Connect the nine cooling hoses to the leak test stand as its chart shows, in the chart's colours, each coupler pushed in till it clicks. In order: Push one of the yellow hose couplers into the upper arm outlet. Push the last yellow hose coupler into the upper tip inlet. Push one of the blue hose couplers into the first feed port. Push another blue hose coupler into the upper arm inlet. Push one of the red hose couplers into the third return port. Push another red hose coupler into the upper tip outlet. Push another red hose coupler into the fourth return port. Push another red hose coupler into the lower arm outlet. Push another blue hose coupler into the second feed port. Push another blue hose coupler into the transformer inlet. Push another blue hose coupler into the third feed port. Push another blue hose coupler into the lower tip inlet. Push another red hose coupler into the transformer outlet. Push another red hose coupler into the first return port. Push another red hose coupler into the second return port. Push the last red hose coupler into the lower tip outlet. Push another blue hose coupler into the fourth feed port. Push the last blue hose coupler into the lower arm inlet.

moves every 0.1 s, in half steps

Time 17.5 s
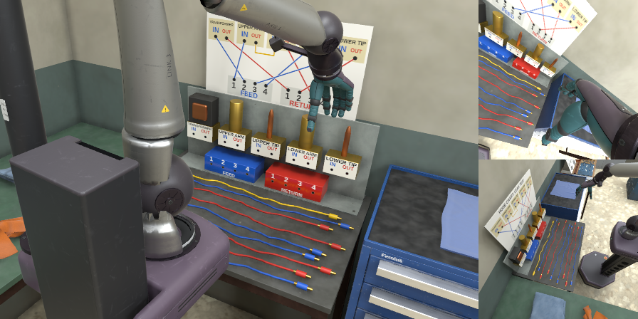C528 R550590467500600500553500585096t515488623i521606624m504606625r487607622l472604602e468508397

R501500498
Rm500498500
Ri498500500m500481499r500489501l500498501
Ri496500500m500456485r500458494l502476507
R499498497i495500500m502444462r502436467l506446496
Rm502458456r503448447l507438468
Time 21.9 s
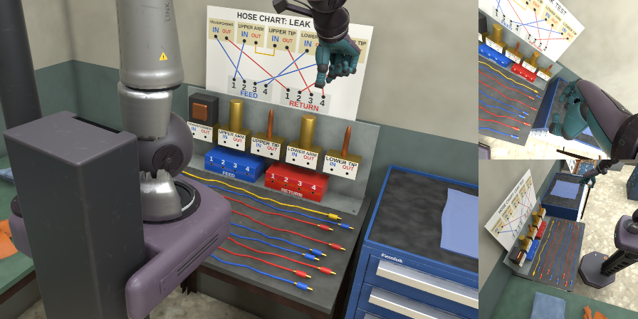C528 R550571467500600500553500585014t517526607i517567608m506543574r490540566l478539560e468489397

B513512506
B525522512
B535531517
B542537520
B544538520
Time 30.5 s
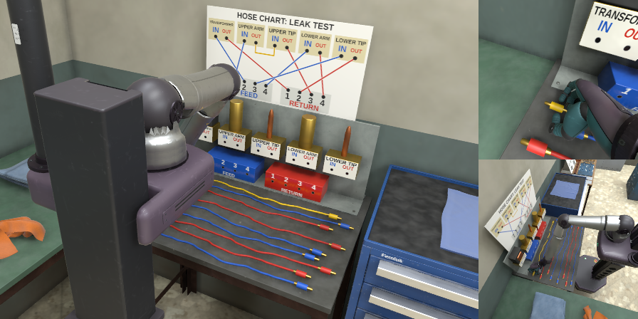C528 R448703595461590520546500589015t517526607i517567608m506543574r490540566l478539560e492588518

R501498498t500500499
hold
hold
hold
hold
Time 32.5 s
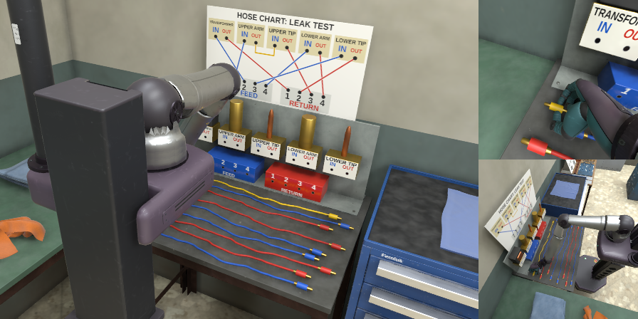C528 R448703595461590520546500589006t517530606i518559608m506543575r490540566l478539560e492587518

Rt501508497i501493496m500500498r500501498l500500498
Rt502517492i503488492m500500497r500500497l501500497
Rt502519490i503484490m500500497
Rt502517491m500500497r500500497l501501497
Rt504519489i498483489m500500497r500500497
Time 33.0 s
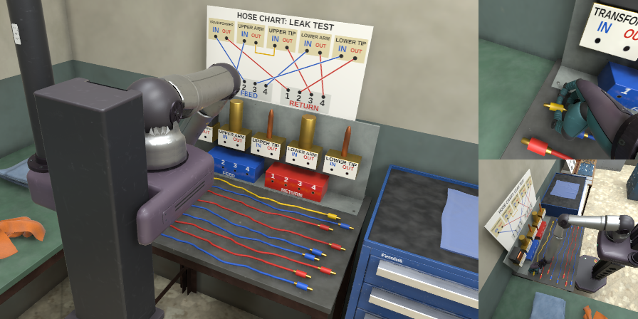C528 R448703595461590520546500589002t516533606i521558607m506543571r490540563l479540556e492587518

Rm500500497l500500498
Rm500500497r500500497l500500498
Rm500500497l500500498
hold
Rt502517490m500500497r500501497l500501498
hold
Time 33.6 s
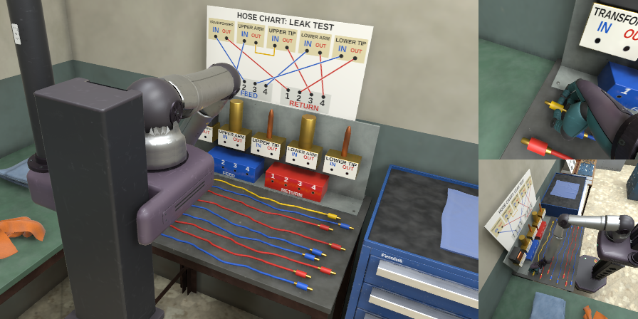C528 R448703595461590520546500589002t518534606i518558608m506543566r490540559l479540553e492587518

hold
R501476496499502502500m500501498r500501499l500501499
R502450494499506502500
R504414495499510502500
R505388493499514502500m500501499r499501499
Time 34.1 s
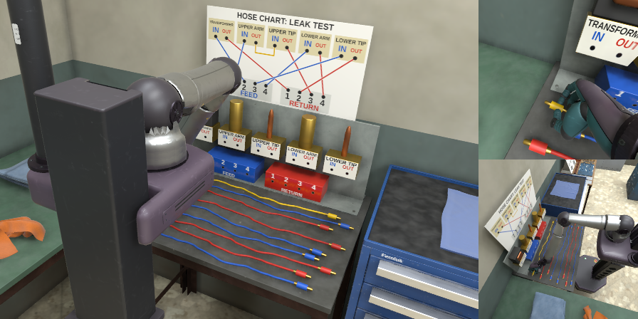C528 R448697595461590521548501588002t518534606i518558608m506544563r490542557l478542551e493582518

R507368494499518502500
R507358494499520502500e490368492
R509356495499524502500e484366485
R511364494497528503500e479374481
R519406495496536505500
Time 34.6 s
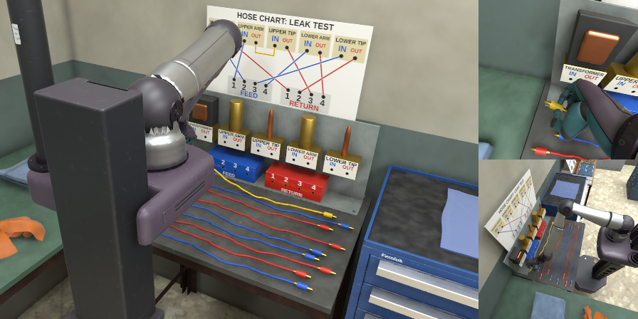C528 R449671595463589526559501580003t518534606i518558608m506545562r489542556l478542551e491557517

R530454495496542505500
R540492490496548505500
R552508484496550505500
R558508478496550505500
R562508473496550505500
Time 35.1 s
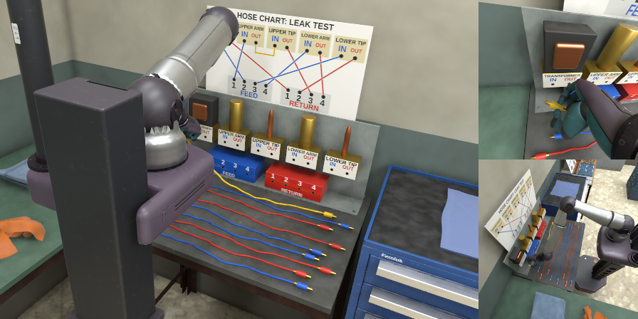C528 R457667593469589534581506559003t518534606i518558608m506545562r489542556l478542551e489552516

R564504469496550505500
R566502468496550505500
R566500468496550505500
R566500468496552505500
R566500468496552505500
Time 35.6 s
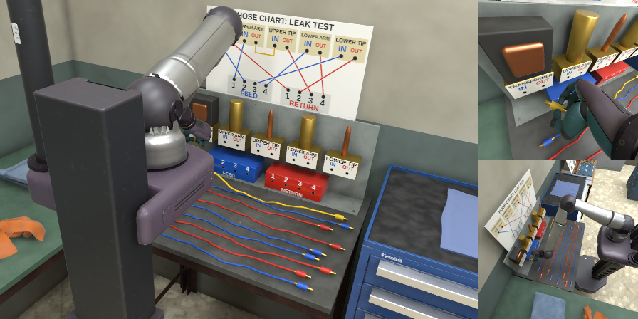C528 R470667588478589541595510529003t518534606i518558608m506545562r489542556l478542551e492552515

R566500468496552505500
R566500468496550505500e524510492
R566500468498550506500
R566500468498550506500
R566500470496550505500
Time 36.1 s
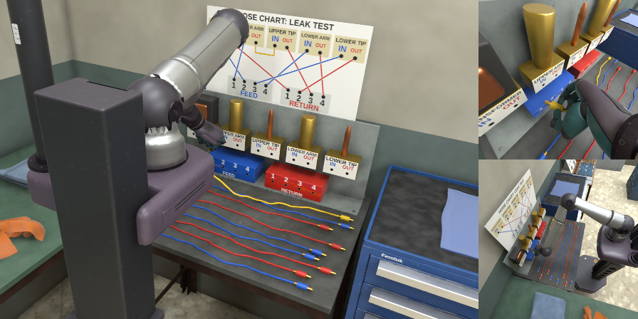C528 R483668583490589545599514495003t518534606i518558608m506545562r489542556l478542551e496552513

R567502473496550505500
R567506477496550505500
R568512486496546505500
R563516497498542506500
R555520509499532504500
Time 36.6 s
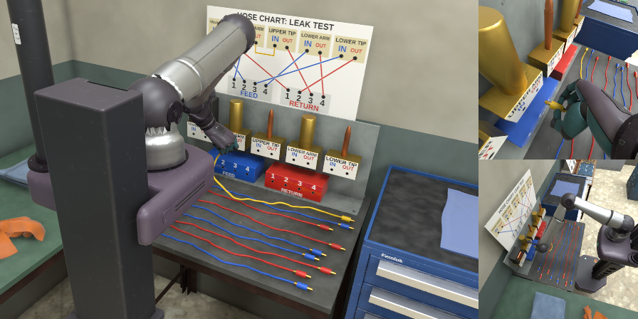C528 R496669579501590544592517464003t518534606i518558608m506545562r489542556l478542551e500556512

R542520514499520504500
R528518515499512502500
R518512514
R510508508
hold
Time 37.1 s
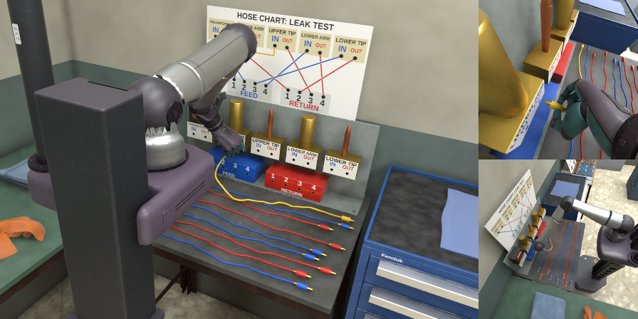C528 R502673582504590543587518455003t518534606i518558608m506545562r489542556l478542551e501561513

hold
hold
hold
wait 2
R501496503490496503500
R503494510484492507500
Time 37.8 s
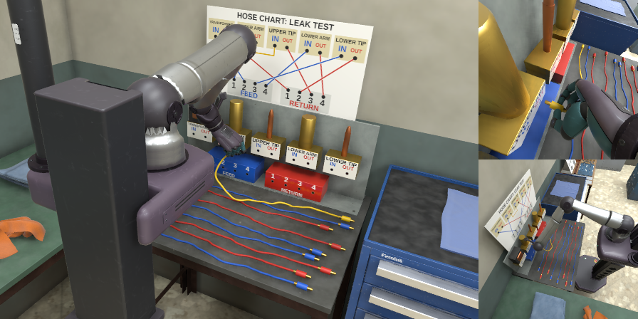C528 R502673583503591542588518455003t518534606i518558608m506545562r489542556l478542551e501561513

R504494512484492507500
R505496509
R504498506
R504498506
R504498506
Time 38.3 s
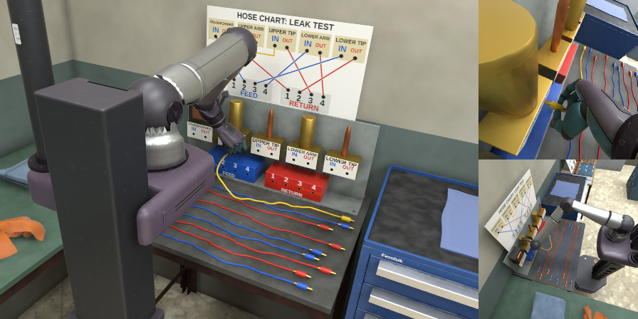C528 R502673585500593536588517457003t518534606i518558608m506545562r489542556l478542551e501563513

R504498506
R506498507
R506498507
hold
hold
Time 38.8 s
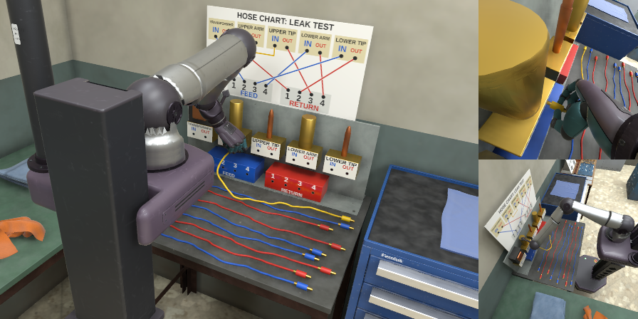C528 R503673586500593536588517457003t518534606i518558608m506545562r489542556l478542551e501564514

hold
R503498503t503520488i505479486r500501500
R507498509506504496500t503522486i505477484
R509496514511506494500t503523485i505477483
R510496517519510490500
R509496516521510491500
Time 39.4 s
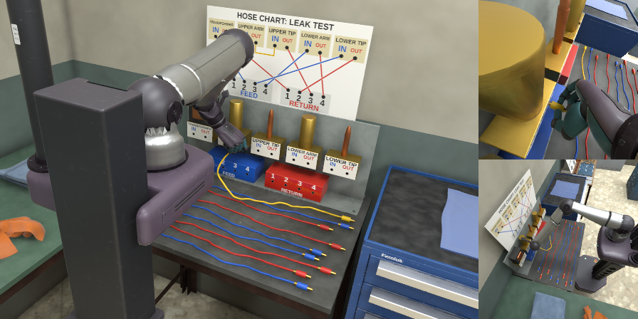C528 R504673587504591541588517455002t517535606i518558608m506545562r490543556l478542551e500564514

R509494516519510490500
R510494519516510491500
R510494519509508495500
R510492517503506499500
R510492517497504503500
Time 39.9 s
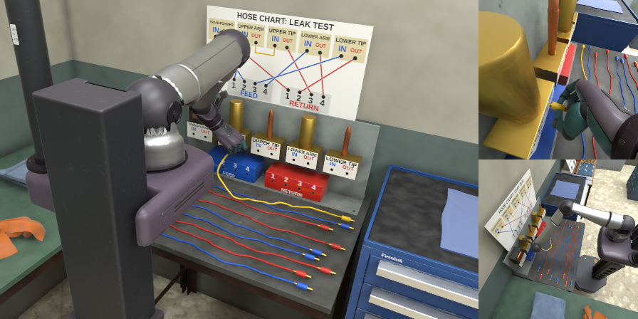C528 R504673588510588547586517451002t515535605i518559608m506545562r490543556l478542551e497565515

R511492515494502504500
R513492516491500505500
R513492516491498505500
R513492516491498505500
R513492516494498504500
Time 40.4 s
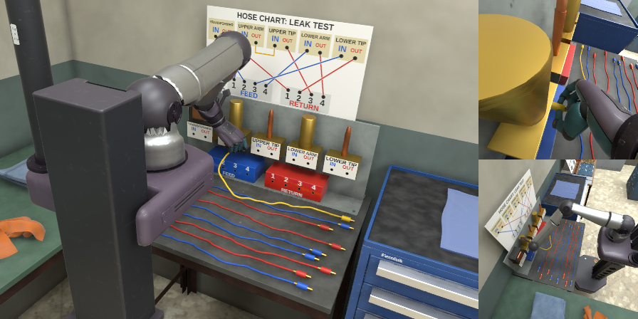C528 R504673589506591541585517450002t515535605i518559608m506545562r490543556l478542551e498566515

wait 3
R509496510500500500500
hold
hold
R503498499500498500500t504517490i504481487
R503496499t501506497i501493497
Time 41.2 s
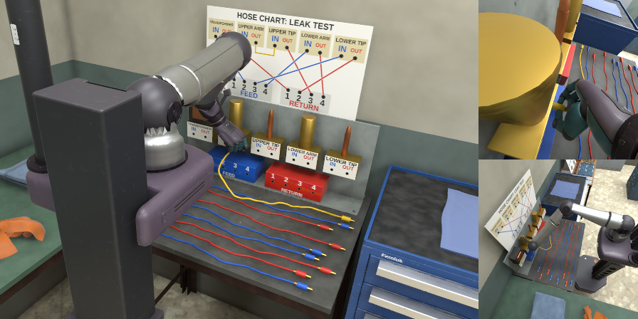C528 R504673589506591540585517450002t515535605i518559608m506545562r490543556l478542551e498566515

R502496494500496500500t500499500i500501500
R501496492500496500500t500497500i500503500
R501496492502494501500t500495500i500504500
R500494489t501490501i499509499m500499505r500499502l501498502
R497480481500494500500t502491501i499507499m500498507r500498506l500499503
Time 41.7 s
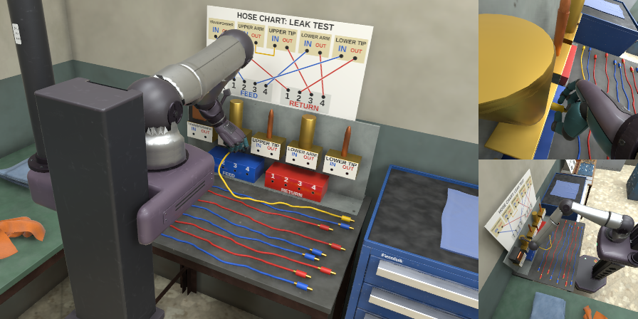C528 R504672588504591541586517452010t515529606i518564608m506545563r490543557l478542551e499565514

R494462467496492499500t502496501i499504500m500498508r500499504l501498506
R506442446491482496500t502501500m500500506l500499503
R529432427483472493500i500499500m500501505r500500502l501498503
R561444421476460490500l501499503
R589466421470452488500m500500502r500500502
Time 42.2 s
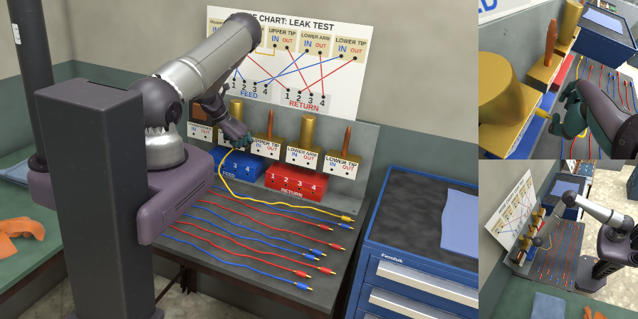C528 R506664580502593536591513461015t517526606i517568608m506544573r490541562l478539557e504552509

R608488427467446487500r500500502
R619500429467444487500r500500502
R621504432467444487500r500500502
R622504430467444487500l500500501
R621504432467444485500r500499501
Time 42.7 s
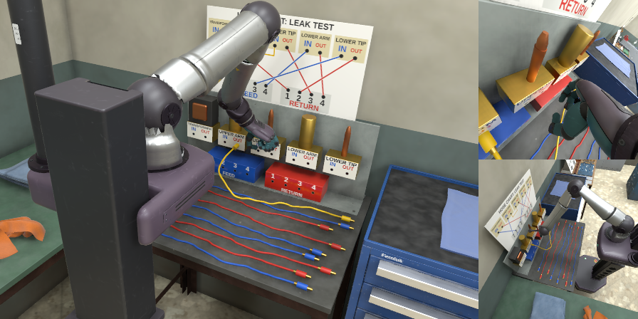C528 R526662566501599516600500494014t517526606i517568608m506544574r490541565l479539559e514545499

R621506432467442485500r500499501
R621506432467442485500
R621506432467442487500
R621506432467444487500e537494455
R621506432467444487500e537498456
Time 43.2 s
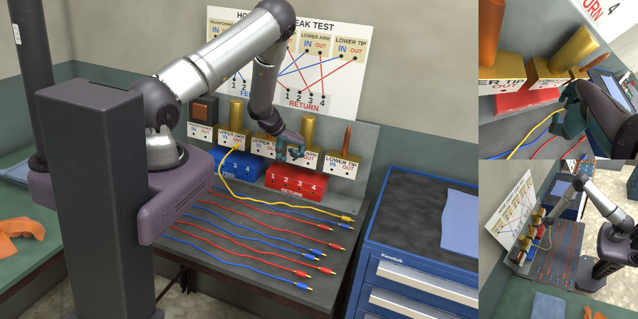C528 R552664551509599493593494537014t517526606i517568608m506544574r490540566l479539560e521542490

R621508434467444485500e534500457
R619508433467444485500
R620508431467442485500
R618508430467442487500
R618510430467442487500
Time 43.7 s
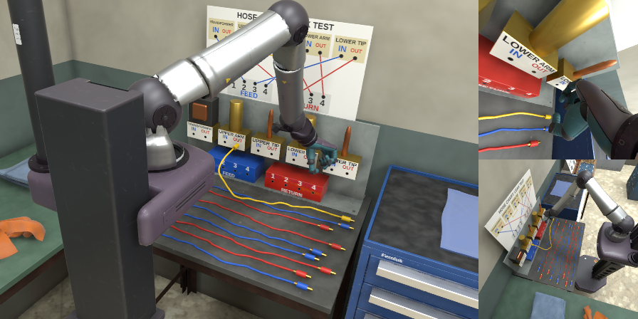C528 R576665537524594477572499570014t517526606i517568608m506544574r490540566l479539560e527542482

R615518431468444488500
R605548436473450487500e541554473
R588580446477458489500e549584474
R560602461484470492500e550602477
R534606479e539602483
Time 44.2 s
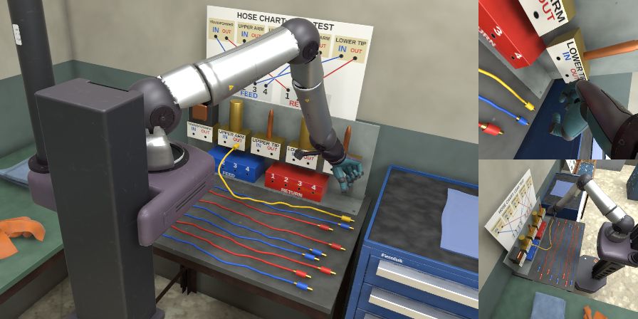C528 R596675526539587470546509588014t517526606i517568608m506544574r490540566l479539560e534552478

R513590490e529588488
R501568496e518568492
R499540497e510542495
R498520499500500500500e505524498
R498508499
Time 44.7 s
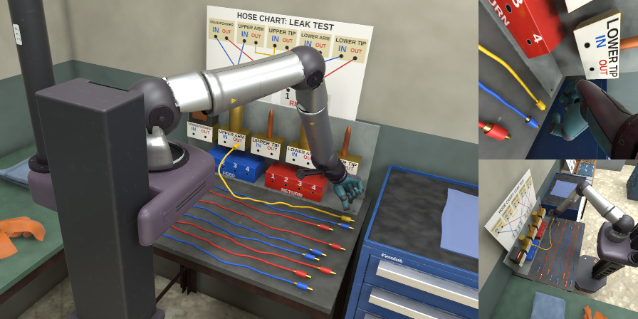C528 R598688524541586470544510589014t517526606i517568608m506544574r490540566l479539560e537565477

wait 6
R496498499
hold
hold
hold
R497504501497500492500
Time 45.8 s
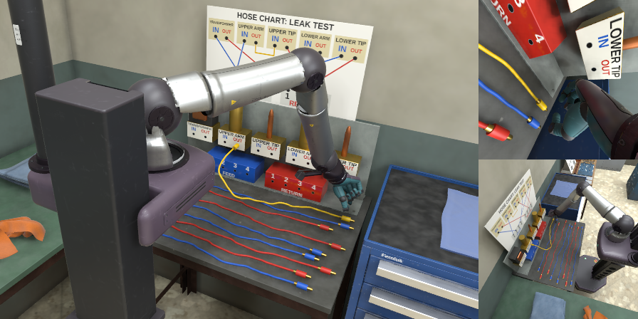C528 R598689525541586470544511589014t517526606i517568608m506544574r490540566l479539560e538565476

R495510502494498487500
R494522504490496477500
R491530505487496467500
R491540507486496464500
R491542505487496463500
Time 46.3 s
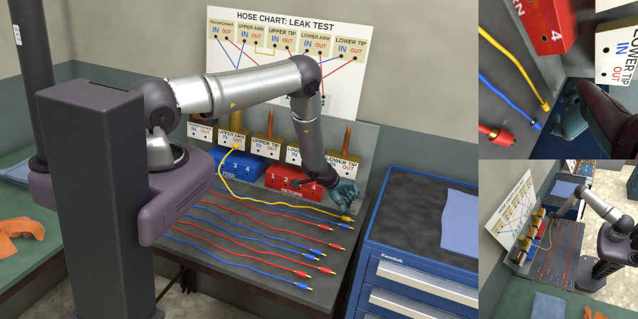C528 R598693525553577465544510589014t517526606i517568608m506544574r490540566l479539560e536571480

R493544506488496470500
R495542502492496477500e486562520
R499530504494494487500
R500518504498490493500
R501506509501488496500
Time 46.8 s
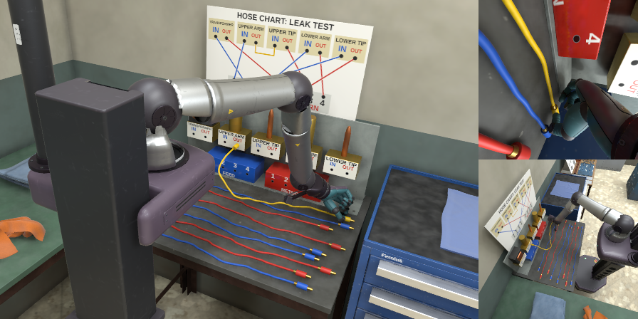C528 R598700526565567463542509590014t517526606i517568608m506544574r490540566l479539560e534582484

R501502509503486497500
R502498507
hold
hold
hold
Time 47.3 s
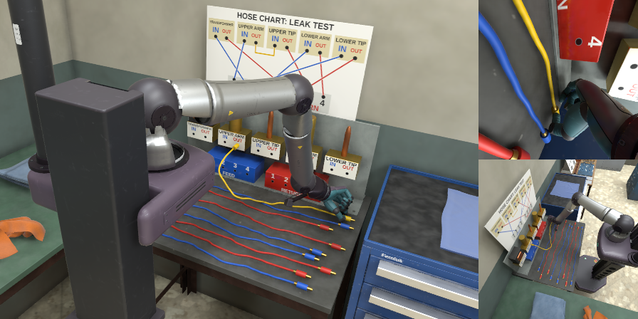C528 R598700528568566468536507593015t517526606i517568608m506544574r490540566l479539560e534582483

hold
R499504497515500495500t500505500i500495500
R499508497528500489500
R499510497528500489500i501495500
Ri501495500
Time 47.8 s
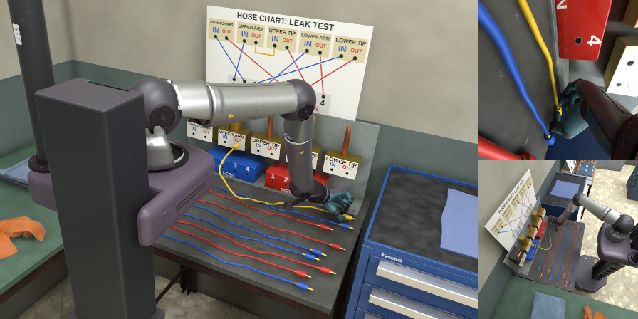C528 R598701528570567474537497593008t517531606i518563608m506543574r490540566l479539560e536585480

Rt500501500i501495500
Rt500501500i500495500
Ri500499500
Rt501506497i501494496m500500499r500500499l500501499
Rt502513493i503488492m500500497r500500497l501500497
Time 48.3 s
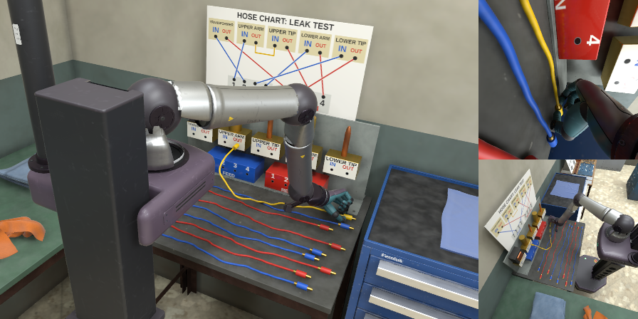C528 R598701528571567477536493593005t517532606i518559608m506543574r490540566l479539560e536587479

Rt502515492i503485491
Rt502512494i502487493m500500497r500500497l501500497
Rt502514493i502486492m500500497r500500497l501500497
Rt502516491i503484490m500500497
Rt502514492i503485491m500500497r500500497l500500498
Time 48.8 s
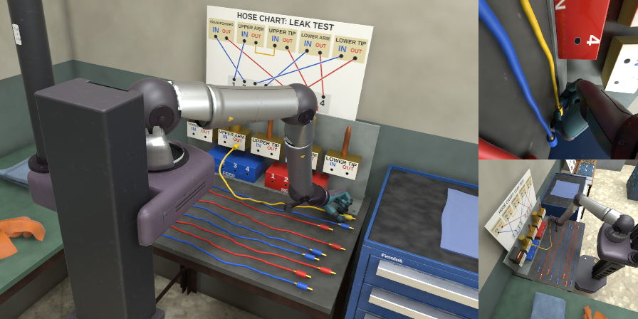C528 R598701528571567477536493593004t517533606i518559608m506544569r490540561l479539555e536587479

R499496497t502516490i504483489m500500497r500501497l500500498
R499476497500498500500m500500497l500500498
R496450499500494500500t502519489i503481488m500500497r500501498l500501498
R491410501500488500500t502517491i504482490m500500497r500501498
R481384505497480501500t501513493i503486493r500501498l500501499e513386477
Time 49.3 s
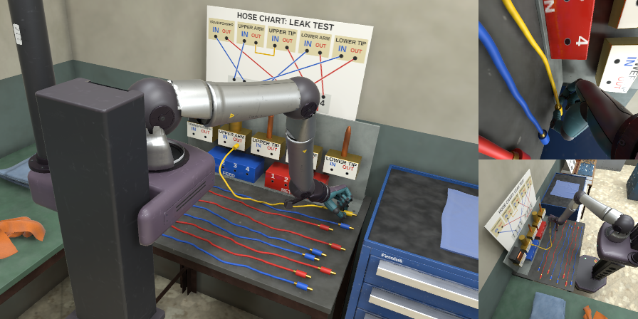C528 R598696528572567479534493594004t518533607i518559608m507544564r490541558l479540552e537581478

R457386515497470503500t500509495i502490495m500501498l500501499e508380473
R432404525497460503500t500511494i502489494r500501499e505396470
R412432532496452505500t501513493i503487492m500501499l500501499e501420477
R401456538496448505500t501515492i503485491r499501499l500501499e502446477
R395470542494446504500t501516490i503483489e500460483
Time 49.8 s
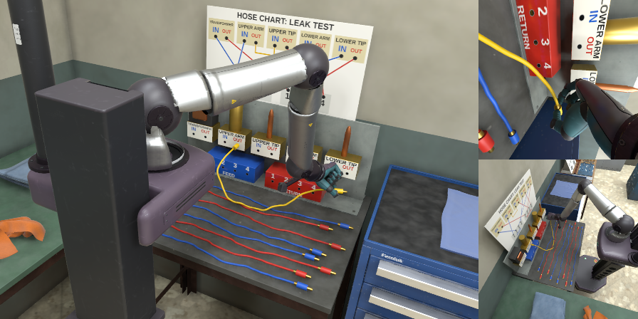C528 R586679534573568496509496599004t518533607i521558609m506545562r490542556l478541551e538561473

R395478542494446504500t502518489i501482488e503472482
R395480542496446505500t503519489i503481487r500501500
R395482542496448505500
R395482542496448505500
R397482543496446505500
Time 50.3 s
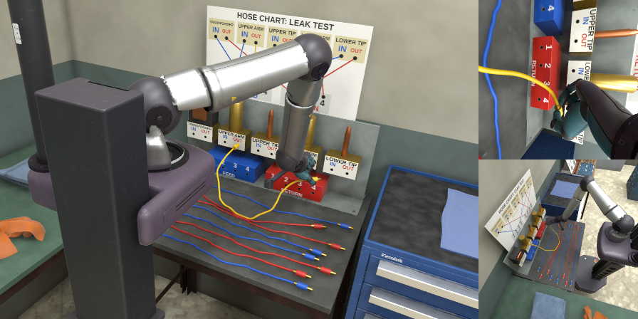C528 R566675544569570519474499597004t518533607i518559609m506545562r490543556l478542550e539556471

R397482543496446505500e505492481
R397482543496446505500e509500478
R397482543496446505500e512506475
R397482543496446505500e515516472
R397482543496446505500e520528465
